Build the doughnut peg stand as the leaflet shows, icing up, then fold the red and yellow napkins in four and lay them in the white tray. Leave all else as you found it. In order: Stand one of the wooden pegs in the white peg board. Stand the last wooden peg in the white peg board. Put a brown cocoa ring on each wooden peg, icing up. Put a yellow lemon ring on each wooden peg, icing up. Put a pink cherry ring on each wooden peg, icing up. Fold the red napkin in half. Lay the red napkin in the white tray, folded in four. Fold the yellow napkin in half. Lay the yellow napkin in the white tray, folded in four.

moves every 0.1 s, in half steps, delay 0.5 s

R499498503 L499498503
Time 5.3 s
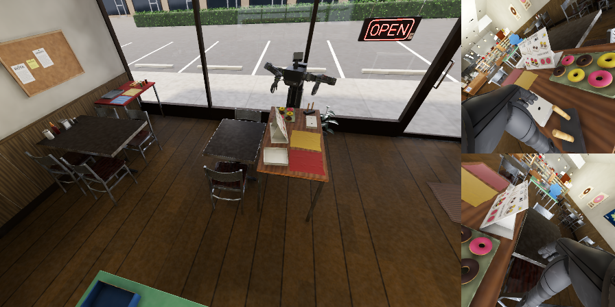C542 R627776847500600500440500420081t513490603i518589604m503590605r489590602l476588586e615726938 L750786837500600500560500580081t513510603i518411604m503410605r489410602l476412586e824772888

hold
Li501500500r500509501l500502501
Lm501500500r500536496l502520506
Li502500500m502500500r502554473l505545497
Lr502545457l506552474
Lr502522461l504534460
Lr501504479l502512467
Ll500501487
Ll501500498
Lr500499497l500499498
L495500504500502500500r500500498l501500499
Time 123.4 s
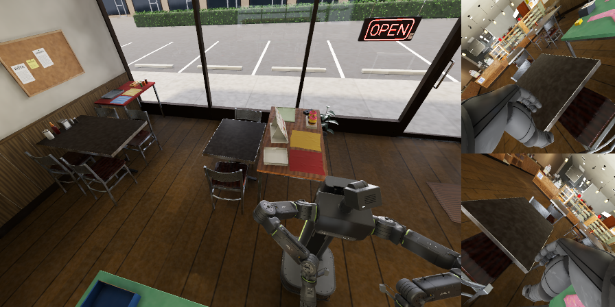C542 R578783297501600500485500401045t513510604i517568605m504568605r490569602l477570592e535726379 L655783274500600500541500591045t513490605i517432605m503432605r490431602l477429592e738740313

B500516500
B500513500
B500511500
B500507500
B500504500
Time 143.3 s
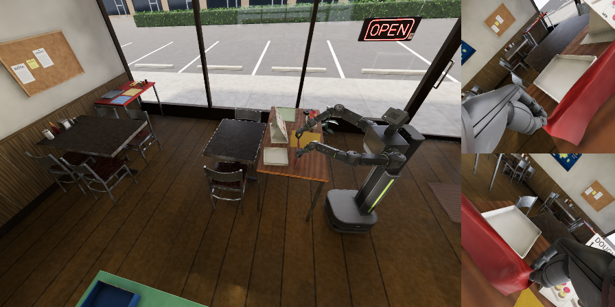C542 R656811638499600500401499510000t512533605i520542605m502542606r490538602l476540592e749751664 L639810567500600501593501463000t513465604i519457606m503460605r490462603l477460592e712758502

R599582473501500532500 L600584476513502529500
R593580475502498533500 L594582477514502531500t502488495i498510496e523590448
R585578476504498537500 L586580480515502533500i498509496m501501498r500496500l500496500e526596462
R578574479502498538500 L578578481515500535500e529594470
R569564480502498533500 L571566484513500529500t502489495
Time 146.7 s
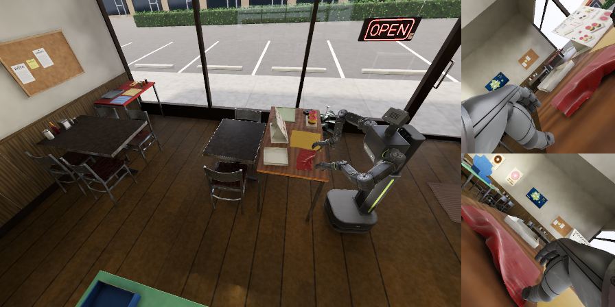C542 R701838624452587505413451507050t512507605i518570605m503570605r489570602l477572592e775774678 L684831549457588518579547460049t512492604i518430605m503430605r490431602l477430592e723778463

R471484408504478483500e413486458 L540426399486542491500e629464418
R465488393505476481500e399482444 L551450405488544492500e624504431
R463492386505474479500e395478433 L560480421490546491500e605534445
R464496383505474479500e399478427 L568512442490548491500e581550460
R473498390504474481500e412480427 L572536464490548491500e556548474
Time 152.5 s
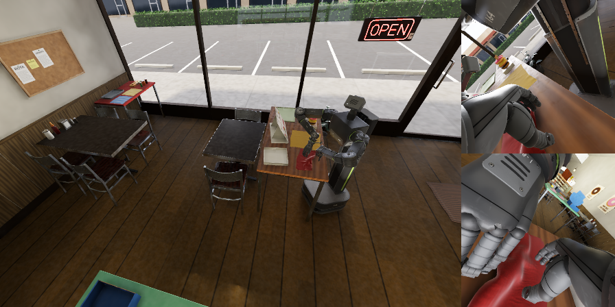C542 R671835602500600500434500425050t512508605i518570605m503571605r489571602l477573592e663764684 L695835588500600500460500409050t512492605i518430605m503430605r490429602l477427592e707760503

hold
hold
hold
hold
hold
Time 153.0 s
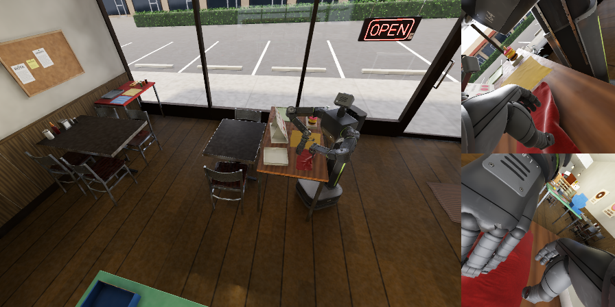C542 R659835610500600500438500421050t512508605i518570605m503571605r489571602l477573592e643764692 L684835597500600500465500406050t512492605i518430605m503430605r490429602l477427592e701760514

hold
hold
hold
R502512499 L501512504
R502528499 L496528506
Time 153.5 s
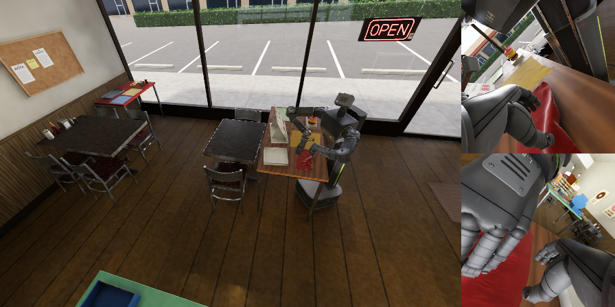C542 R659835609500600500439500421050t512508605i518570605m503571605r489571602l477573592e642764692 L684834597500600500466500406050t512492605i518430605m503430605r490429602l477427592e700760514

R502550499 L493550509
R501564497 L492564512
R502564499 L495566510
R502556499e503536490 L498556507e482530515
R503538501 L501540502
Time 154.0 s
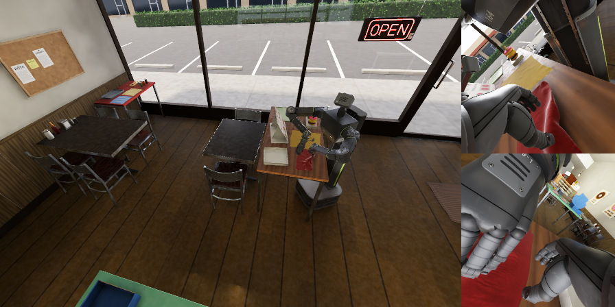C542 R659836609500600500439500421050t512508605i518570605m503571605r489571602l477573592e642765692 L684835597500600500466500406050t512492605i518430605m503430605r490429602l477427592e700761515

R503524501 L503524501
L503512501
R501504502
hold
hold
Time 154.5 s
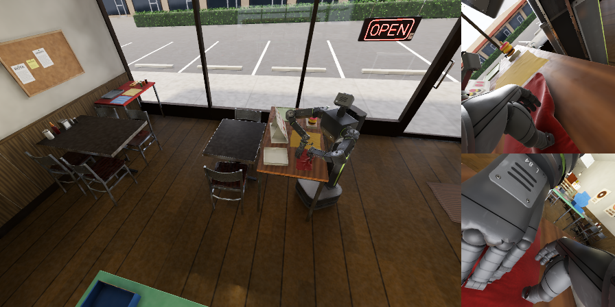C542 R659847608500600500439500421050t512508605i518570605m503571605r489571602l477573592e643774690 L682848599501600500466500406050t512492605i518430605m503430605r490429602l477427592e696768518

Rt500503500i500497500m500497500r500497500l500498500 Lt501498499i500504500m500502500r500503500l500501500
Rt500505500i500495500m500495500r500495500l500496500 Lt500496499i500506500m500505500r500505500l500504500
Lt500495500
Ri500495500m500495500r500495500l500497500 L500502500t500495500i500505500r500505500l500503500
Rt500505500i500495500m500495500r500495500l500497500 Lt500495500i500505500m500504500r500505500l500503500
Ri500495500m500495500r500495500l500497500 Li500505500m500504500r500505500l500503500
Ri500495500m500495500r500494500l500497500 Lt500496500m500504500r500506500
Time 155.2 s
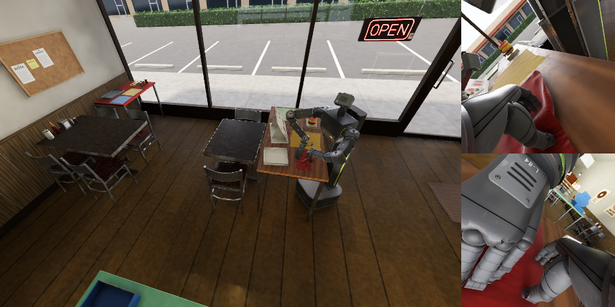C542 R659849609500600500439500421050t512508605i518570605m503570605r489571602l477572592e643775690 L682850599500600500466500406050t512492605i518430605m503430605r490429602l477428592e695769519

Rt500505500i500495500m500495500r500494500l500497500 Lt500496500i500504500m500504500r500506500l500503500
Ri500495500m500495500r500494500l500497500 Lt500496500i500504500m500504500r500506500l500503500
Rt500505500i500495500m500495500r500494500l500497500 Lt500496500i500504500m500504500r500506500l500503500
Rt500506500i500495500m500495500r500494500l500497500 Lt500495500i500504500m500504500r500506500l500503500
Rt500506500i500495500m500495500r500494500l500497500 Li500504500m500504500r500506500l500503500
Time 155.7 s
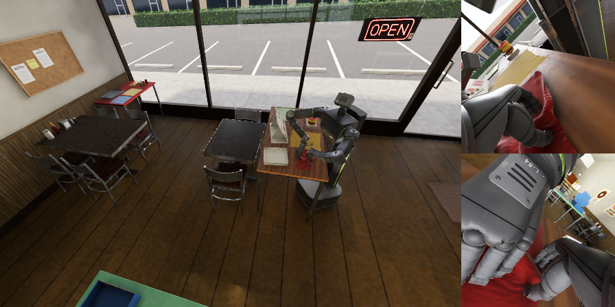C542 R659849609500600500439500421039t512512605i518564605m503563605r489563602l477567592e643775690 L682850599500600500466500406038t512487604i518437605m503436605r490437603l477433592e695769519

Rt500506500i500495500m500495500r500494500l500496500 Lt500495500i500504500m500504500r500506500l500503500
Rt500507500i500494500m500495500r500494500l500496500 Lt500495500i500504500m500504500r500506500l500504500
Rt500507500i500494500m500495500r500494500l500495500 Lt500495500i500505500m500504500r500506500l500504500
Rt500508500i500494500m500495500r500494500l500495500 Lt500495500i500505500m500504500r500506499l500505500
Rt500508499i500494500m500495500r500494499l500494500 Lt500495500i500505500m500504500r500506499l500506500
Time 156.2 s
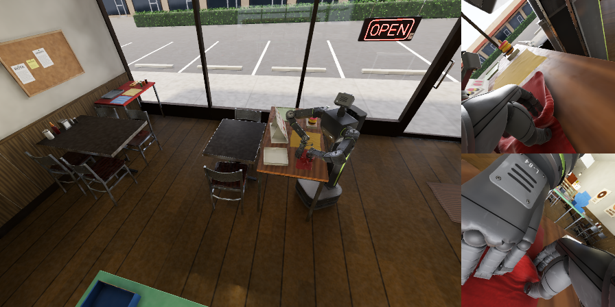C542 R659849609500600500439500421029t512515605i518557605m503555605r489554603l477562592e643775690 L682850599500600500466500406030t512484604i518441605m503442605r490446603l477438592e695769519

Rt500509499i500494500m500495500r500494499l500494500 Lt500494500i500505500m500504500r500506500l500506500
R500504500t499509499i500493500m500495500r500495500l500494500 Lt500494500i500505500m500504500r500505500l500506500
Ri500493499m500494500l501494500 Lt500494500i500506500m500504500l500506500
Rt499507500i500493498m500494500l501493499 Lt501493500i500506500m500504501l500506500
Rt499507498m500498499l501491499 Lt501493499i500506499m500505500l500506499
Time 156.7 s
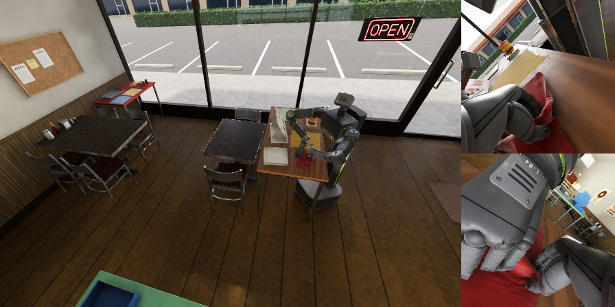C542 R659849609500600500439500421016t513521605i518550606m503548605r489545603l477556592e643775690 L682850599500600500466500406019t512479605i518447605m503448605r490455603l477443592e695769519

Rt500513496i499493497m500497498 Lt501492500i500507499m500505500l500506499
Rt500515496i498492497m500496498l500496500 Lt500496499i500507498m500506499l501506500
Lm500506499
Rt500514496 Lt501492498i499503499m501502499
Lt501487497i499504499m501502499
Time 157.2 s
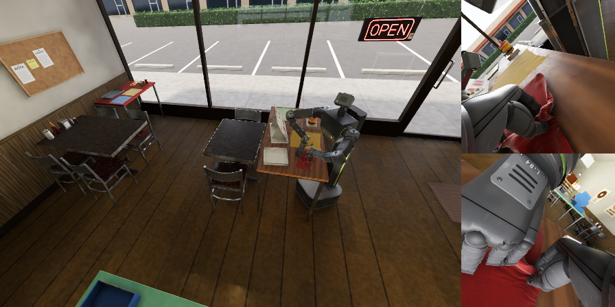C542 R659849608500600500439500421002t514527605i518543606m503541606r489538603l477546592e643775690 L682849599500600500466500406007t512473605i518453606m503454605r489461602l476453592e695769519

Lt502484496i499505498m501502498
hold
Li500506497m500504498
hold
hold
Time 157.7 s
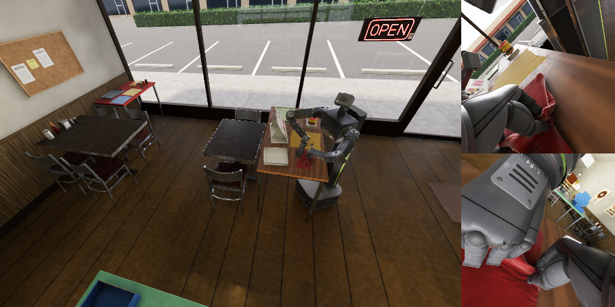C542 R659849608500600500439500421000t513528606i517541605m503541606r489538603l477540592e643775690 L682849599500600500466500406002t512472605i518458605m503458606r490461602l477460592e695769519

R499492503t501519494i499490496m501494497 L503492501t502480493i499508497m501505498
R499478503t502521492i499489495 L503478501t502477492i498509496m501506497
R501454502t502522492 L503454501
R503436501i501489495 L503436501i499510496m500507497
R503438501 L504436500
R503450501e497460503 L504448500e509470490
R501470502 L502470499t502477491i497512495e505480496
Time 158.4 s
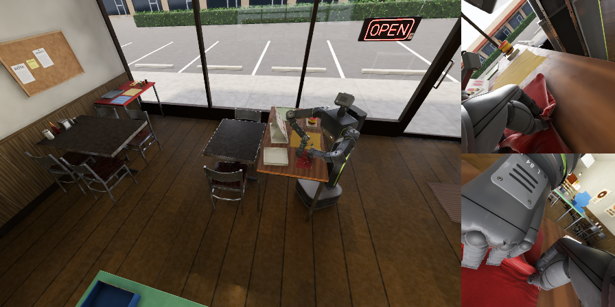C542 R659849608500600500439500421000t513528606i517541605m503541606r489538603l477540592e643775690 L682849599500600500466500406000t512471606i518459605m503457606r489461602l477460592e695769519

Lm501508496
hold
L503498501
hold
hold
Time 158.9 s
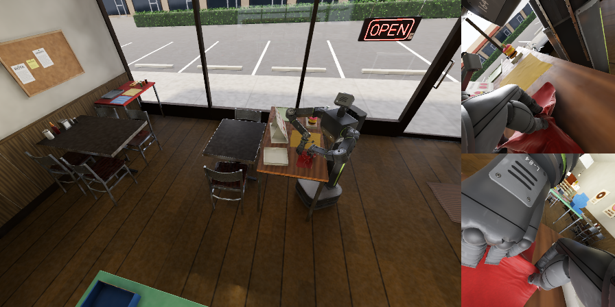C542 R659839609500600500439500421000t512528605i514541605m502541606r489538603l477540592e642768691 L682839599500600500466500406000t513470606i520458606m503457606r489461603l477460592e697763516

R499484503 L500486504
R495466504 L496468506
R488432509 L492434512
R484404515e510424532 L487404516e503452503
R481380518e518406542 L484380521e502440506
R478370521e527402548 L481372524501498502500e503438507
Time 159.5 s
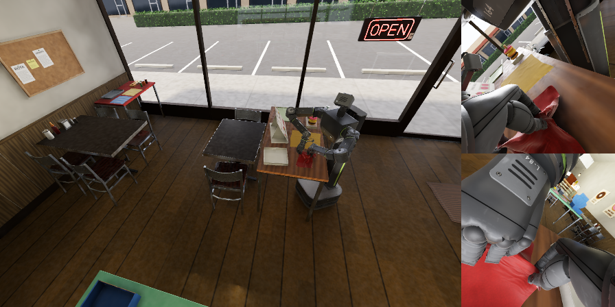C542 R659837609500600500439500421000t512528605i514541605m502541606r489538603l477540592e642766691 L682837599500600500466500406000t511469606i514457605m504457606r489461603l477460592e698762516

R468378527504498499500e534412555 L472378532503496501500e495448515
R456394536506496500500e538426560 L460394541507494502500e485460523
R436422550513492499500 L439424558514492503500e466480534
R416448565519488499500 L421450573519490505500e453498544
R403470576523486500500 L409472586524486508500e443514552
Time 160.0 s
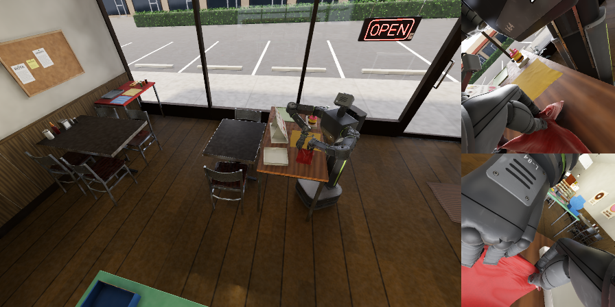C542 R655820611500600500438500421000t512528605i514541605m502541606r489538603l477540592e644755696 L679820601500600500466500406000t511469606i514457605m504457606r489461603l477460592e698755517

R398480580526484501500 L402482591525484510500e441522557
R397484583526484501500 L399484594527482509500e442524561
R397486583529484502500 L399486594527482509500
R397486583529484502500 L399486594527482509500
R395486583529484502500 L399488594528482511500
